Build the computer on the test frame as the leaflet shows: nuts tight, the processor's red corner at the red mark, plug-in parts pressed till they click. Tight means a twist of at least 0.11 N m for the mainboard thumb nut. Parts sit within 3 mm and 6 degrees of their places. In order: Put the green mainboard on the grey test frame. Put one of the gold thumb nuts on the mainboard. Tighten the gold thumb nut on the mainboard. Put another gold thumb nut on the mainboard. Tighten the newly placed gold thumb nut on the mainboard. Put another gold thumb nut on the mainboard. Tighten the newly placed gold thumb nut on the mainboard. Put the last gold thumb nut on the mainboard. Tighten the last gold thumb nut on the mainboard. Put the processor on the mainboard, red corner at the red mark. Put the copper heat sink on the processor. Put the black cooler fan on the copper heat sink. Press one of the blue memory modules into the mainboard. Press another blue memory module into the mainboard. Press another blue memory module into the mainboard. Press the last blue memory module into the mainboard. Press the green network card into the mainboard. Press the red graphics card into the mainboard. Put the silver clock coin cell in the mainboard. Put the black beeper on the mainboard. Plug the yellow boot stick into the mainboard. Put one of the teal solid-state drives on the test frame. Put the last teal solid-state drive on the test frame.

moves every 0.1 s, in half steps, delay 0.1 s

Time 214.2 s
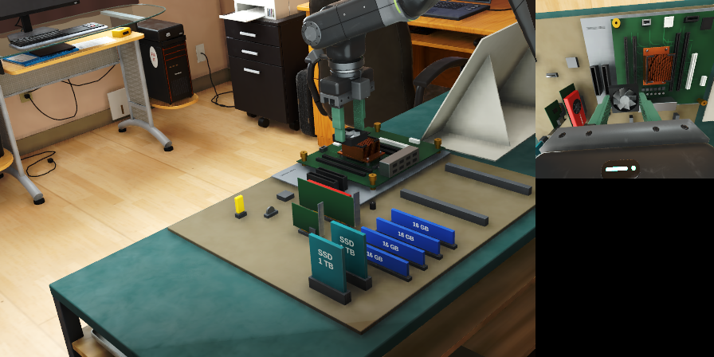C526 R528640586500600500573501568049e575538517

R532510583
R526522563502502498500
R516530535
R506528511
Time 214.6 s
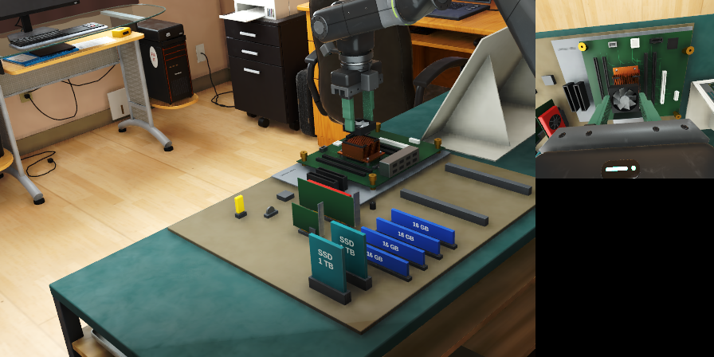C526 R535644603500600499574500567049e576545529

R502514500
R500504498
hold
hold
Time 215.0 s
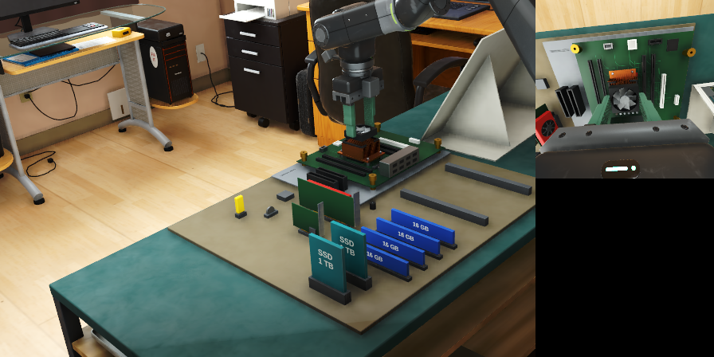C526 R535647604500600500574500567049e575548531

hold
hold
hold
R500498498
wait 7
R500506498
R500512498
R500514498
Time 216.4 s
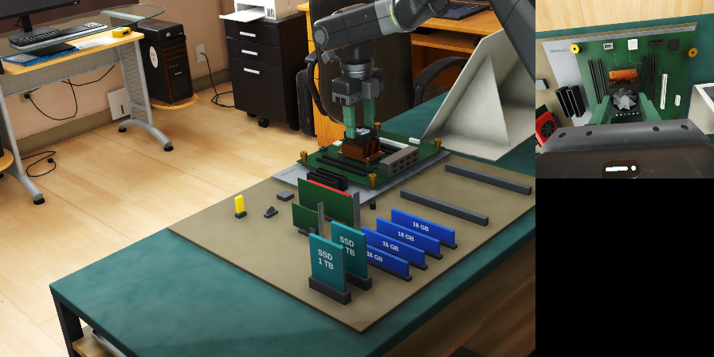C526 R535648604500600500574500567049e575548531

R500512498
hold
hold
R500508498
R500514498
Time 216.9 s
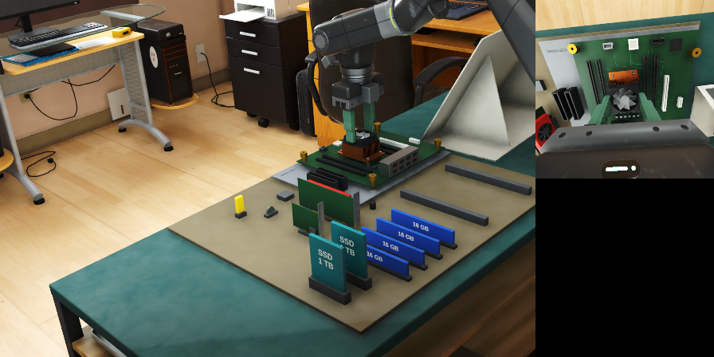C526 R535650604500600500574500567049e574549531

R500522498
R500526498
R500526498
hold
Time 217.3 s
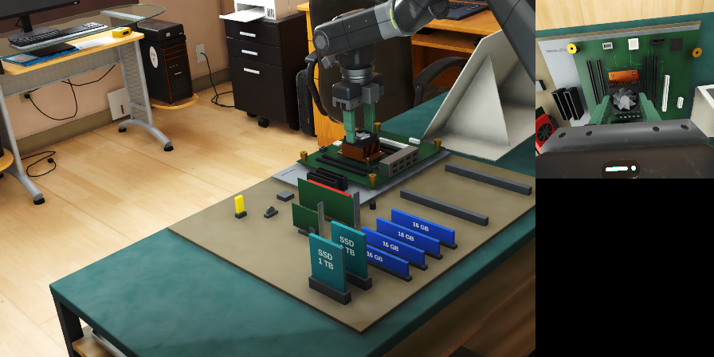C526 R535650604500600500574500567049e574549532

R500518498
R500510498
R500500498
R500492498
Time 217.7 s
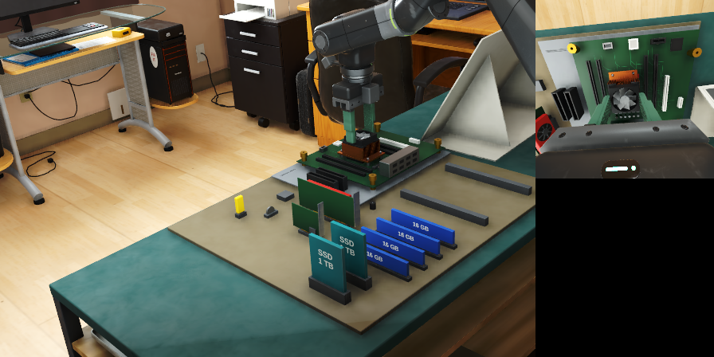C526 R535650604500600500574500567049e574549532

hold
hold
R500492498500500500510
hold
hold
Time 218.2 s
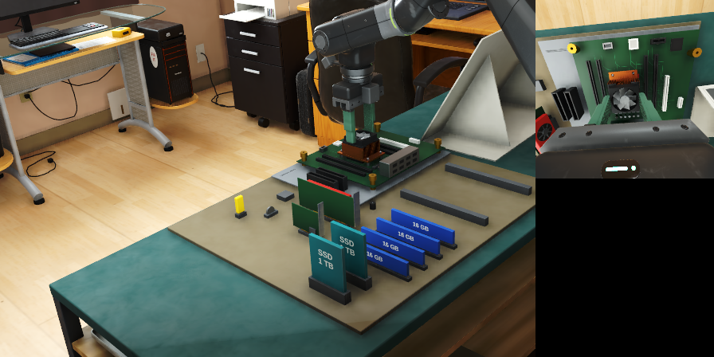C526 R535650604500600500574500567049e574549531

hold
hold
R502500498
hold
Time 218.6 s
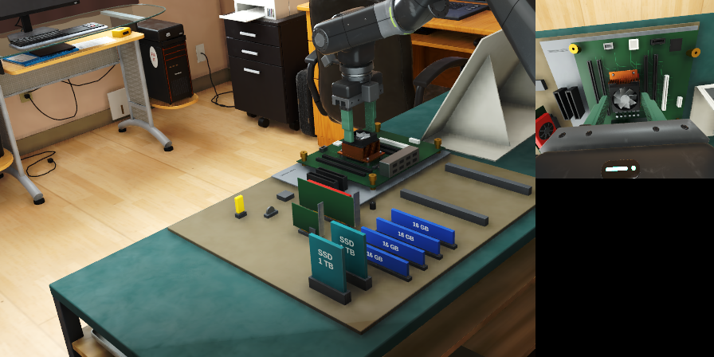C526 R535649604500600500574500567059e574548531

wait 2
R500486498
R501472494
R506464477
R512464453500500500461
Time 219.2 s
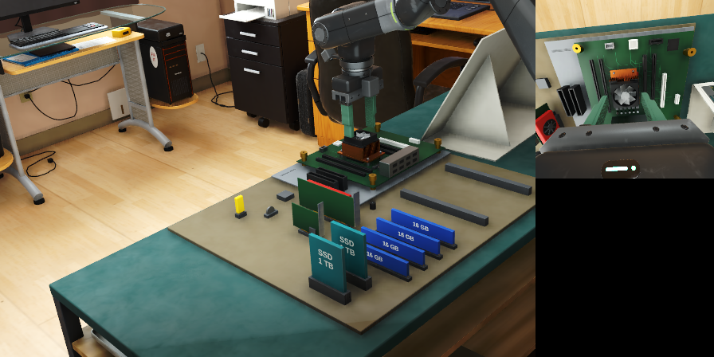C526 R535645603500600500574500567059e575547530

R517478428
R518498408
R522508398
R522508396
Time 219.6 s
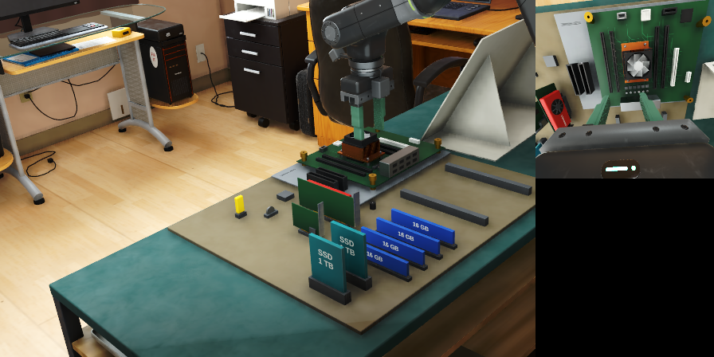C526 R538642586500600500574500567042e579537520

R522508396
R522508396
R524508397
R524508399
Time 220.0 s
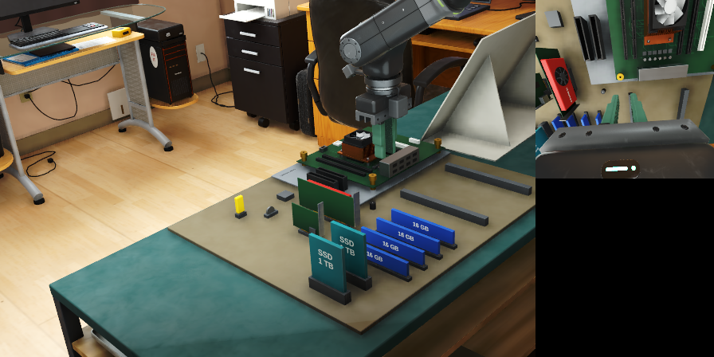C526 R543645563500600500574500567020e584528507

R524510399
R522510396
R522508396
R523510401
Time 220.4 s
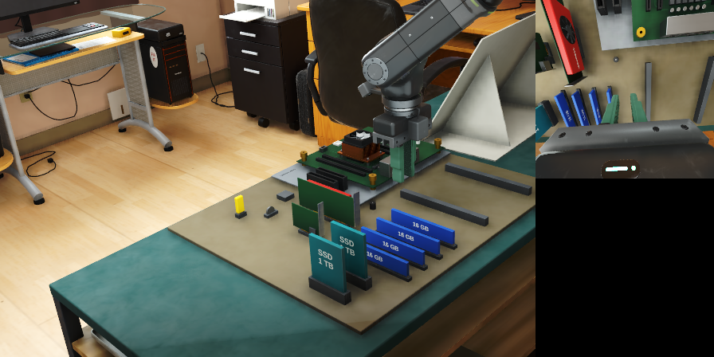C526 R548647541500600501574500567020e589521495

R521522416
R515532438
R508534465
R504528487
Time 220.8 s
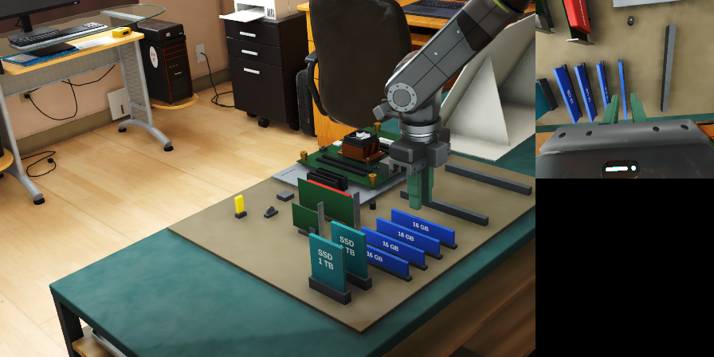C526 R552652524500600501574499567020e592519487

R500516498
hold
hold
hold
hold
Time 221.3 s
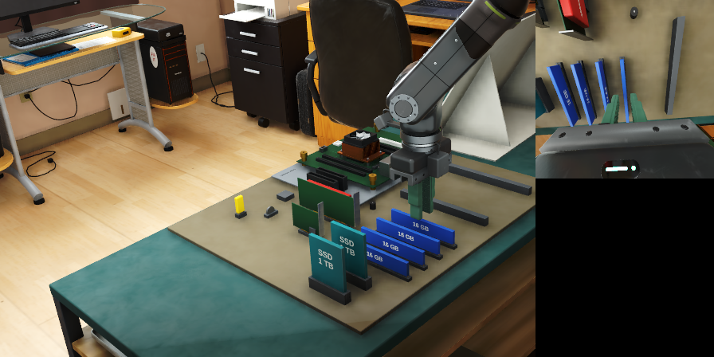C526 R552655524500600500574500567020e589520487

R502500500
hold
R502500500
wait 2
R502508500
R502518500
R502524500
R502524500
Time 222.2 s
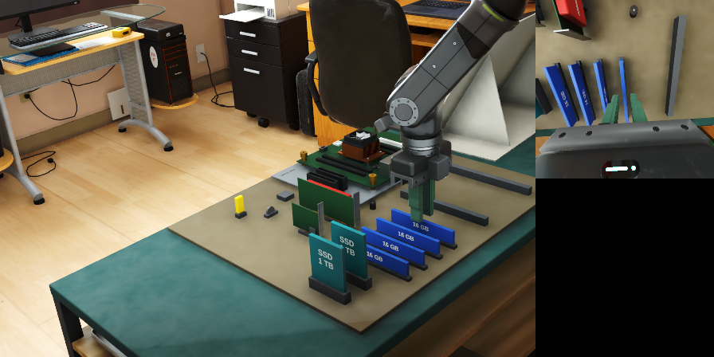C526 R552658524500600500574500567020e587521488

R502518500
R502508498
R500502498
hold
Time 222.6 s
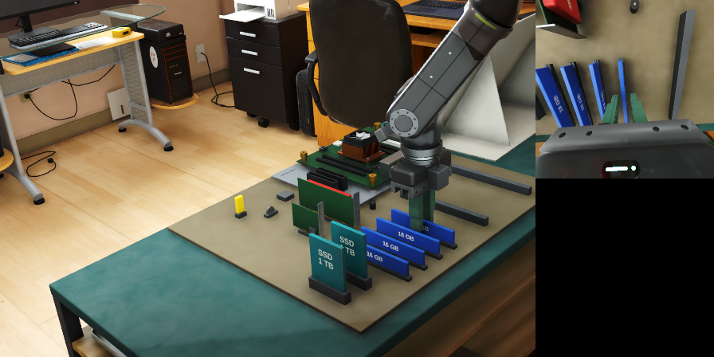C526 R552662524500600500574500567020e584523490

hold
R502498500500500500480
hold
hold
hold
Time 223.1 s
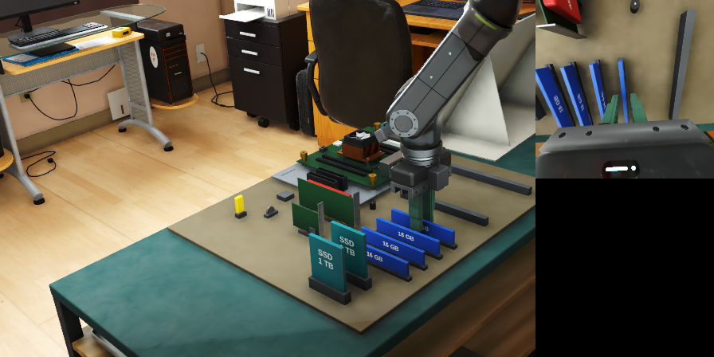C526 R552662524500600500574500567012e583523490

hold
hold
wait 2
R502486500
R501472506
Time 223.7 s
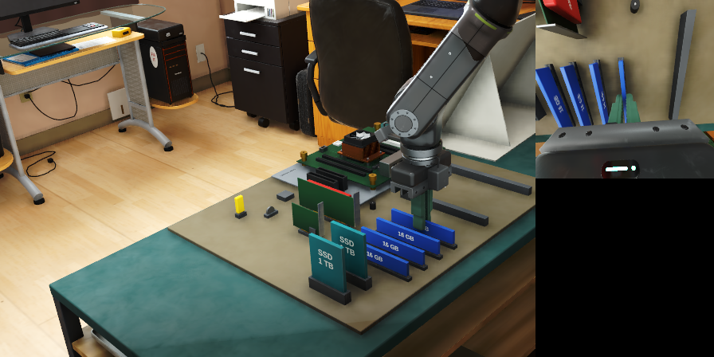C526 R552662524500600500574500567005e583523490

R500460524
R498454548
R493460574
R492470592
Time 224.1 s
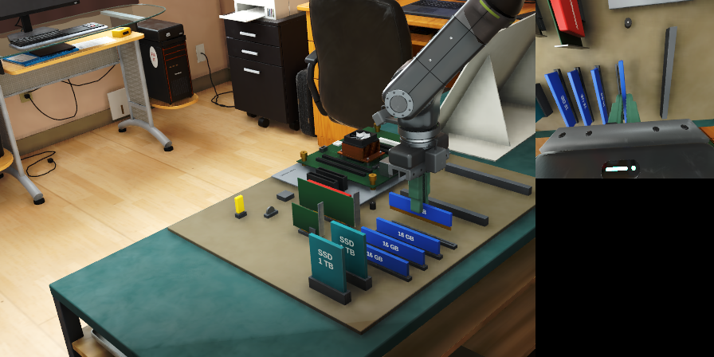C526 R552654530500600500574500567005e589521490

R493476600
R493476600
R493476600
R493476598
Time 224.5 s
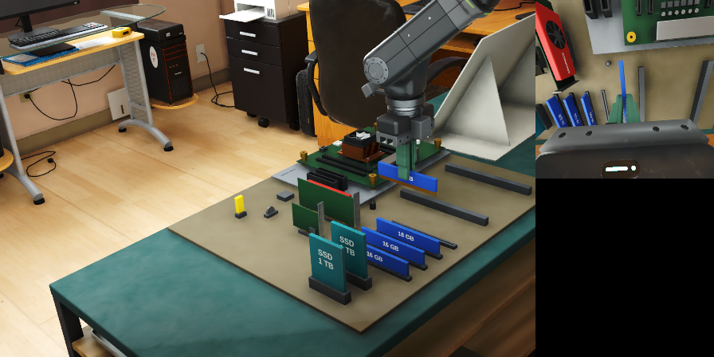C526 R549648551500600499574500567005e588523499

R493478598
R491478598
R491476600
R493476600
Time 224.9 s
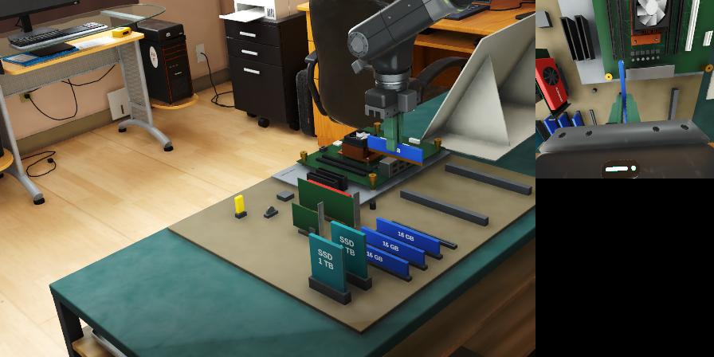C526 R547643573500600499574500567005e586529510

R493476598
R491476598
R492478596
R493486588
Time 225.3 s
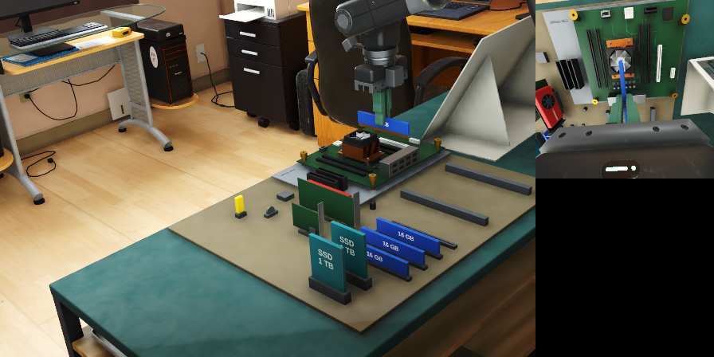C526 R545638596500600500574500567005e583537523

R497508566
R496534544
R498558522
R499572504
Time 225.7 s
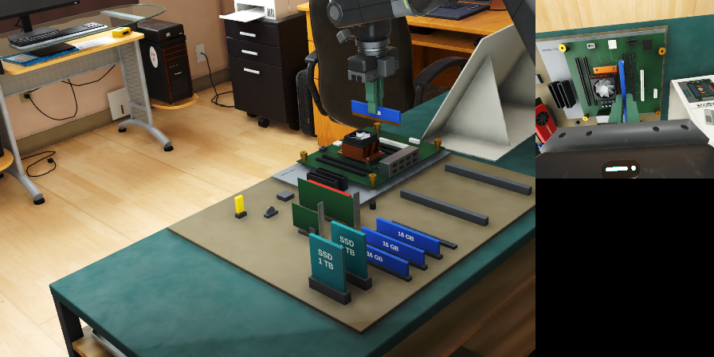C526 R544640611500600499574500567005e580546533

R501558496
R501534496
R500516498
R500504498
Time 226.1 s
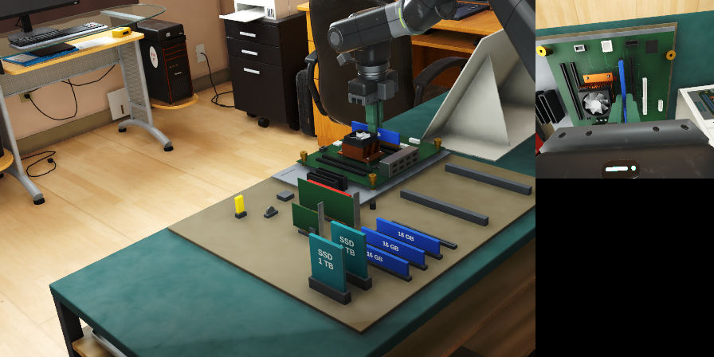C526 R544652612500600500574500567005e578551537

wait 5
R501498496
hold
hold
hold
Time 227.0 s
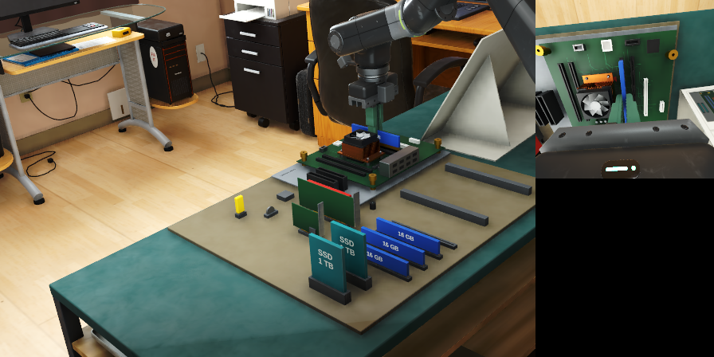C526 R544653612500600500574500567005e578551537

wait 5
R500504498
R500512498
R500516498500498500500
R500514498
R500508498
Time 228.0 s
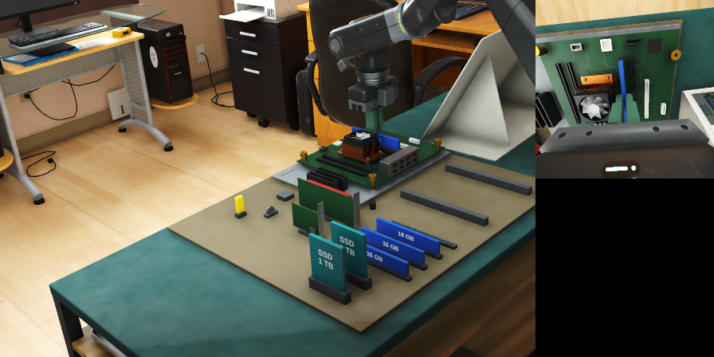C526 R544655612500600500574500568005e577552537

hold
hold
R500508498
R500514498
R500520498
